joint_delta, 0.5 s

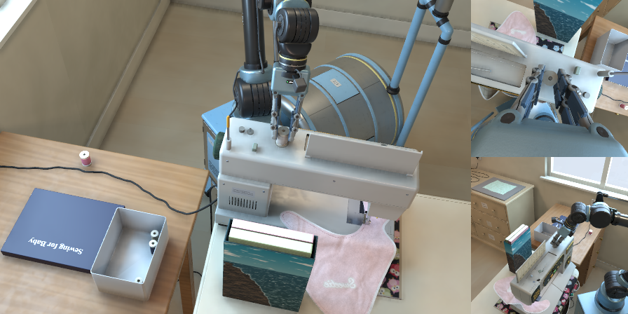R joints -68 -29 80 -9 66 -161, 443 354 344, 27 32 -91, 77 -64 0, 27. Camera 1025 984 1301, -36 -51 -78, -84 54 3

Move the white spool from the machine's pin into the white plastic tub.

R508522418503499492488
